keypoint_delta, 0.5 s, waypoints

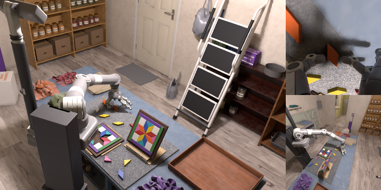R -139 1403 1826, 6 100 0, 100 -6 2, 43, tips 0 -35 158, 30 123 158, 0 31 160, -30 124 158. Base. Camera 1435, 3 57 82, 100 -6 0

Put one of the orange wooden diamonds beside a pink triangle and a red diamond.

R500504500500500500500500500t500498500i500494505m500499500r500496502 B500500500
